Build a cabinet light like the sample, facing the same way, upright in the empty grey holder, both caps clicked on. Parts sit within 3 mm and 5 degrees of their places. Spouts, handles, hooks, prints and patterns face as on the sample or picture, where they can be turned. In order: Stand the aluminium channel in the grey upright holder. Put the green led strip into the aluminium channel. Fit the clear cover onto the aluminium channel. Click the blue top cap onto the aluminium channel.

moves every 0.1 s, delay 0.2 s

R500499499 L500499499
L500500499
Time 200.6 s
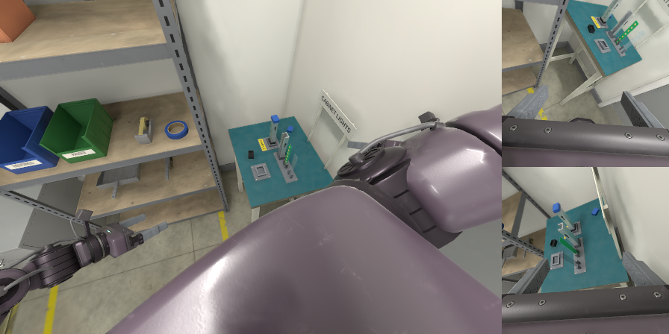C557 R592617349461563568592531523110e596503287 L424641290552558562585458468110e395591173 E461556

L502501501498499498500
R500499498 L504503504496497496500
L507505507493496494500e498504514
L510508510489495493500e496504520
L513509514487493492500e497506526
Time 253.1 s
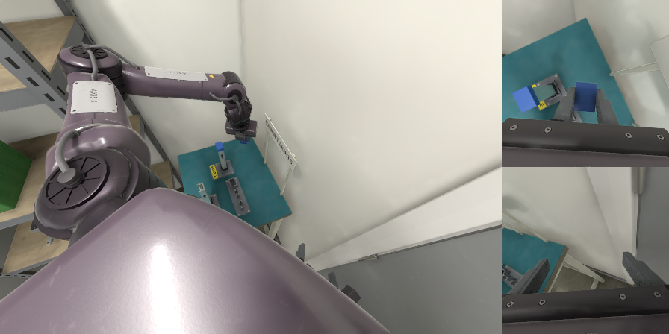C556 R550655267532563571573531440110e581609167 L491643380505594535599500485029e421550334 E540556

B466491554
B461490562
B459490565
B461490562
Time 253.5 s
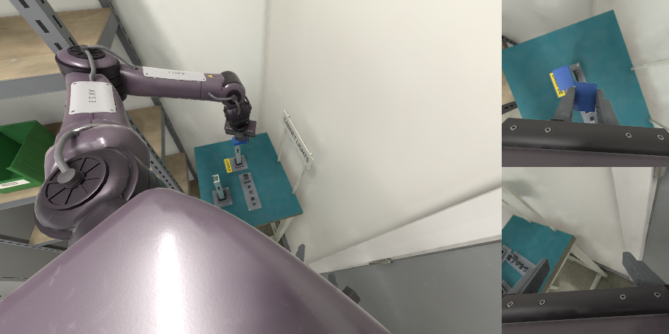C557 R549655266532563571573531440110e580609165 L490643378505594535599500485029e419550332 E539556

B466491555
B473493543
B483496528
B494499511
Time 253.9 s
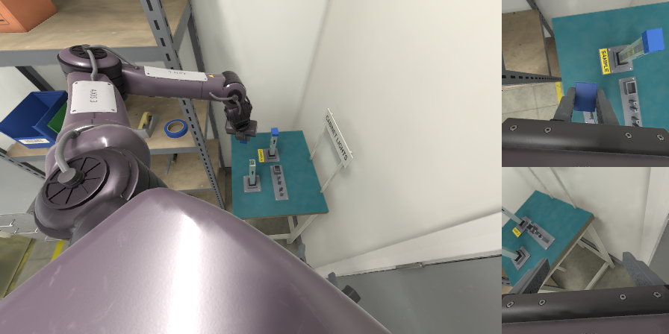C556 R550655267532563571573531440110e583609168 L491642380506593535599500485029e423550335 E540556

hold
hold
hold
hold
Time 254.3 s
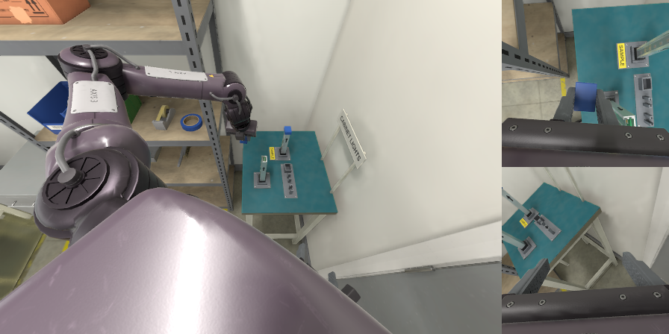C556 R550655268532563571573531440110e582609168 L491642380506593535599500485029e422550335 E540556

hold
hold
hold
hold
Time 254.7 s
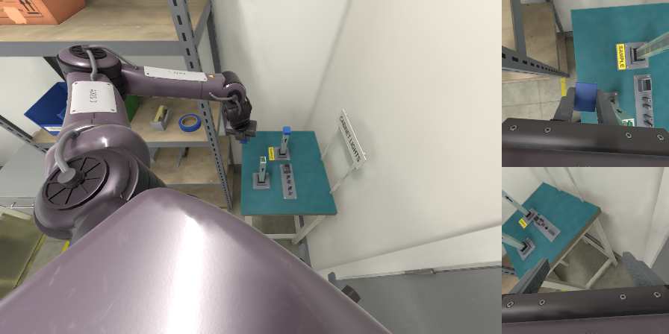C556 R550655267532563571573531440110e581609167 L491643379505594535599500485029e421550334 E540556

hold
L505500494500499500500
L511500487500497500500
L520501480500495500500
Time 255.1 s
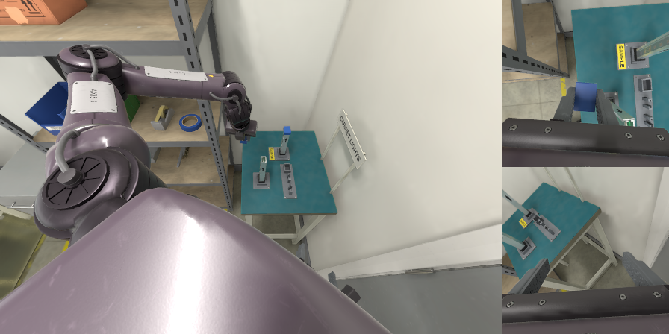C556 R550655267532563571573531440110e581609167 L491643380505594535599500485029e421550334 E540556

L527504475500494500500
L530506471500492501500
L531507471500491501500
L526508476500493500500
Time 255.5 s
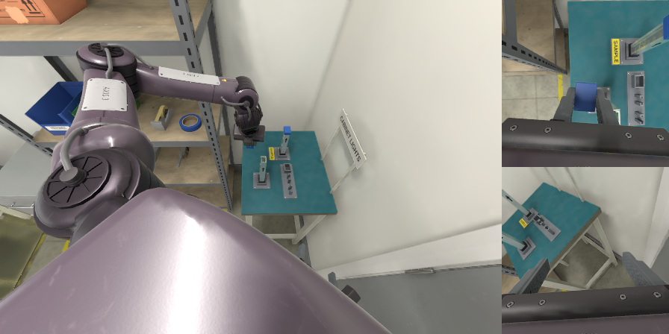C556 R550655267532563571573531440110e582609167 L499644372503594535600500492029e429551338 E540556

L518509482500496500500e528502506
L509509489
L503509495
hold
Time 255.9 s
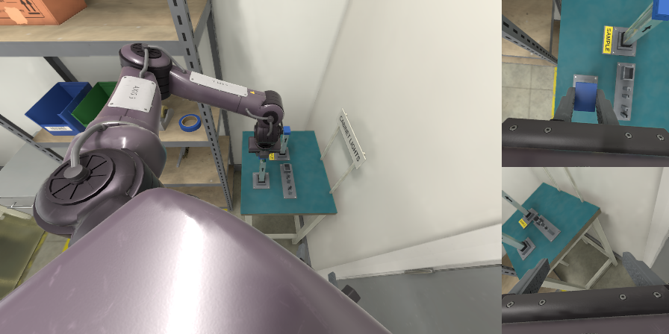C556 R549655267532563571573531440110e581609167 L510648362499594535600501502029e444552343 E540556

L499501500500500499500
hold
hold
L500499498
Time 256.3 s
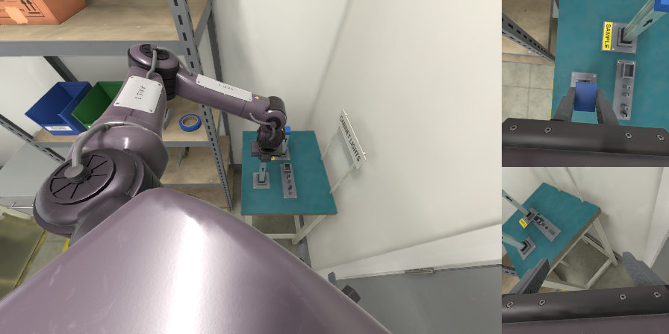C556 R549655267532563571573531440110e581609167 L511651361499594535600500502029e446553343 E540556

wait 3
L499500499
L499501499
L499503499
L500505499
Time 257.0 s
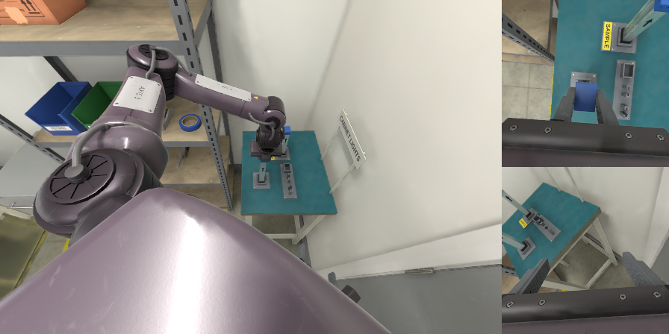C556 R550655267532563571573531440110e581609167 L511651361499594535600500502029e445553343 E540556

L500506499
L500507499
L500509499
L500511499
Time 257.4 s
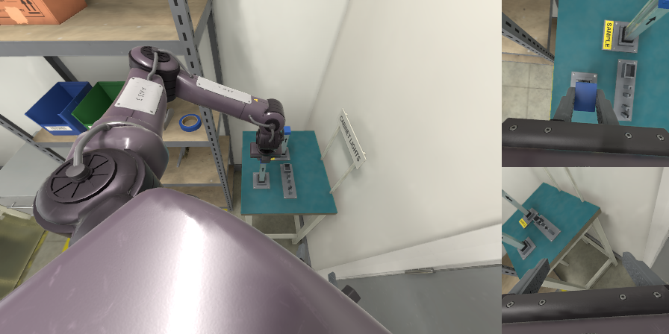C556 R550655267532563571573531440110e581609167 L511653361499594535600500502029e446554343 E540556

L499514499
L499518499
L499521500
L498522500
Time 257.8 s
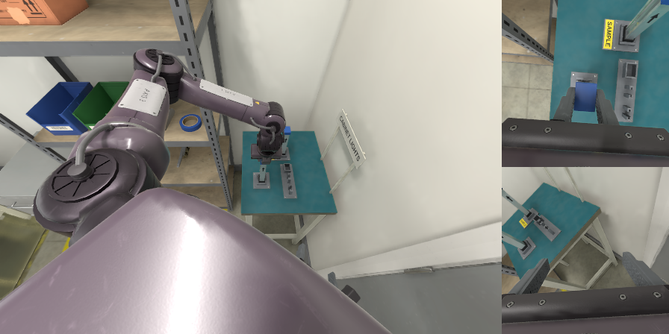C556 R550655268532563571573532440110e582609169 L512655363499593535600501502029e447556345 E540556

hold
hold
L496515499
L496508499
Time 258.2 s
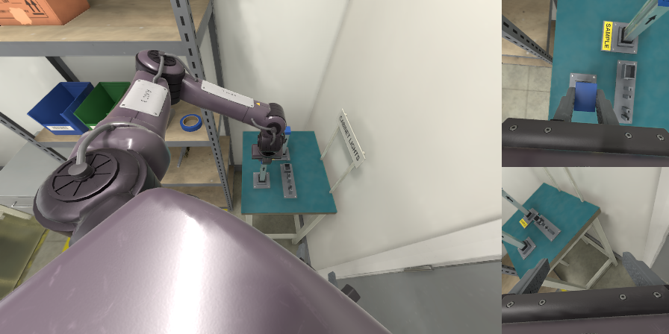C556 R550655268532562571573532440110e582609170 L512655364499593537600500502029e448556345 E540556

L497499499
L498492499
L498491498
hold
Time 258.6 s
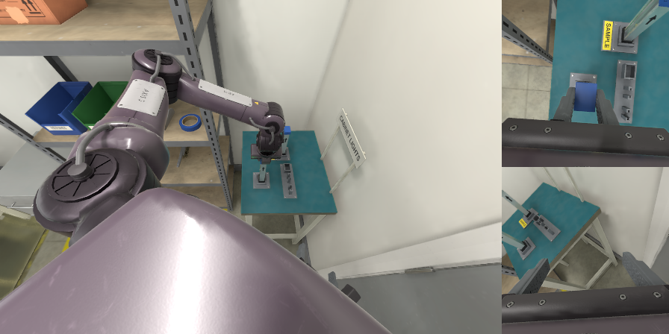C556 R550655267532563571573531440110e581609168 L511654362500593536600500502029e446555343 E540556

hold
hold
L500499498
L500500498
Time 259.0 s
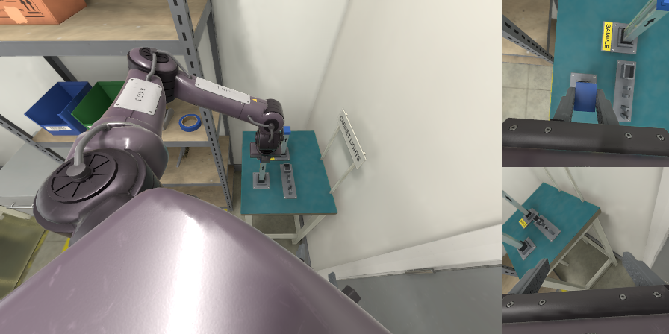C556 R549655267532563571573531440110e581609167 L511652362500593536600499502029e445555343 E540556

L500503498
L499506498499500501523
L499505498
hold
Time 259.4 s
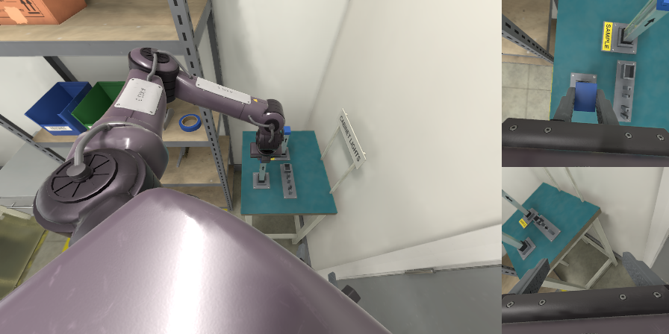C556 R549655267532563571573531440110e581609167 L511653361500593536600500502029e445555343 E540556

hold
hold
hold
L500498499
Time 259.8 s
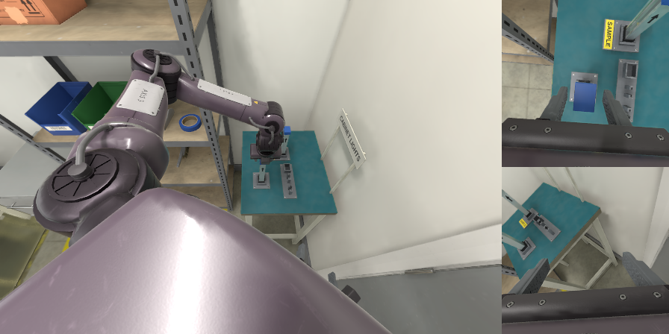C556 R549655267532563571573531440110e581609167 L511654361499594535600500502052e446555343 E540556

L500491499
L500482498
L500471494e498486500
L500462490e499478500
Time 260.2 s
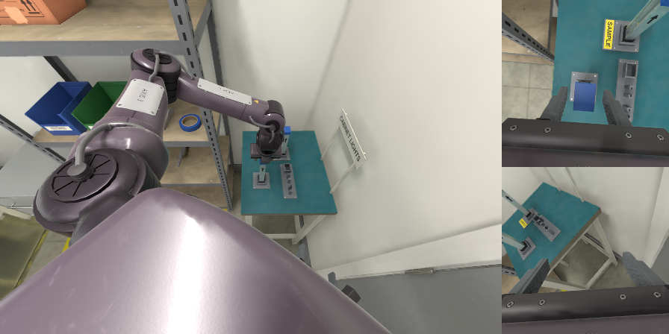C556 R549655267532563571573531440110e581609167 L511653361499594535600501502052e446555343 E540556

L499461487e499474499
L499466487e503474499
L500476490e503479499
L500485493e504487499
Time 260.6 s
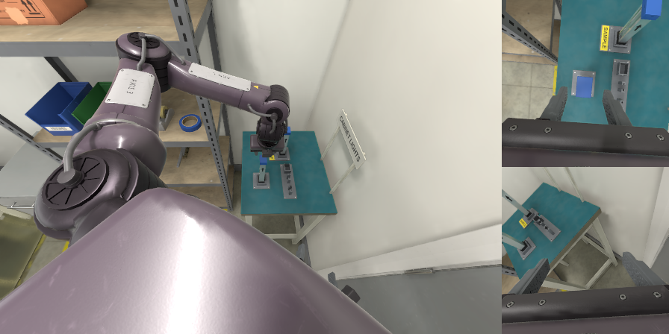C556 R550656267532563571573531440110e581609167 L511638358499594535600500502052e444546343 E540556

L500493496e502492499
hold
hold
hold
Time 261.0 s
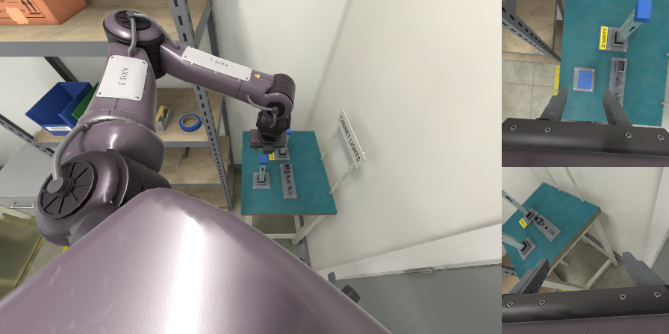C556 R550655267532563571573531440110e581609167 L511631355499594535600500502052e445539342 E540556

hold
hold
hold
hold
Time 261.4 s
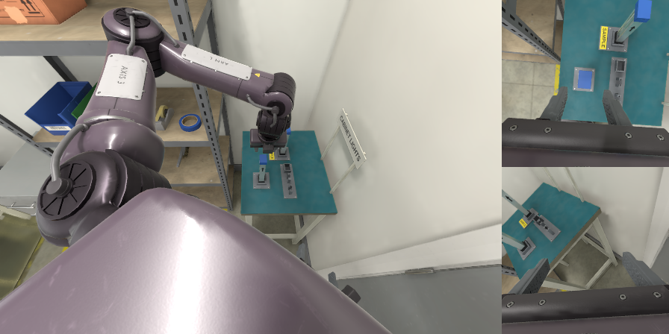C556 R550655267532563571573531440110e581609167 L511630355499594535600500502052e445539342 E540556

hold
hold
hold
hold
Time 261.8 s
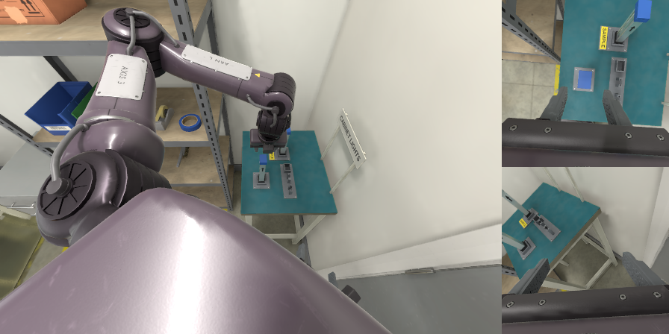C556 R550655267532563571573531440110e581609167 L511631355499594535600500502052e445539342 E540556

done
